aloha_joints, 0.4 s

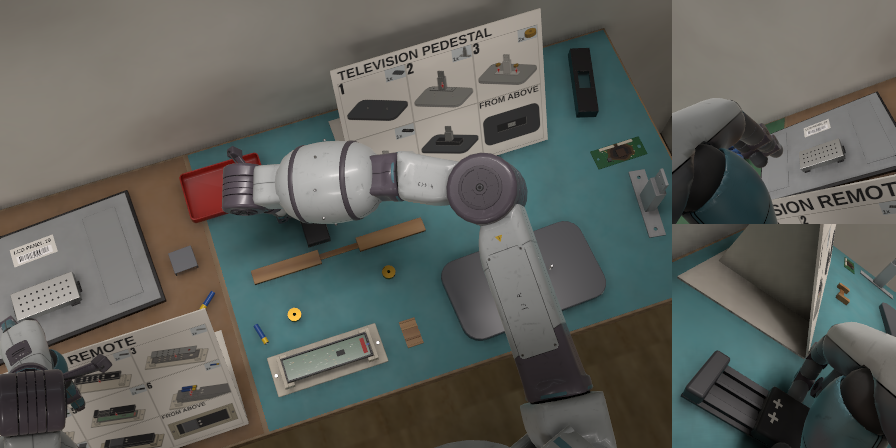R joints 142 25 -119 79 96 -105 158, 827 -214 5, -1 1 -100, -35 -93 -1, 25, tips 24 26 134, 25 89 135, 9 54 86. L joints 112 46 -27 106 61 -115 33, 741 330 336, 0 0 -100, -100 0 0, 119, tips 21 14 152, 30 -130 154, 6 -130 154. Torso joints 256. Base. Camera 156 164 1757, 32 -21 -92, -61 -79 -3
[1.960, 0.811, -0.469, 1.842, 1.056, -2.010, 0.578, 1.00, 0.021, 0.014, 0.152, 0.030, -0.130, 0.154, 0.006, -0.130, 0.154, 2.483, 0.440, -2.082, 1.382, 1.671, -1.836, 2.763, 0.21, 0.024, 0.026, 0.134, 0.025, 0.089, 0.135, 0.009, 0.054, 0.086, 0.256, 0.000, 0.000, 0.000]

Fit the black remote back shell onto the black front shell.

[1.960, 0.811, -0.469, 1.842, 1.056, -2.010, 0.578, 1.00, 0.021, 0.014, 0.152, 0.030, -0.130, 0.154, 0.006, -0.130, 0.154, 2.496, 0.443, -2.073, 1.383, 1.675, -1.852, 2.758, 0.08, 0.025, 0.037, 0.131, 0.027, 0.078, 0.132, 0.009, 0.054, 0.081, 0.256, 0.000, 0.000, 0.000]
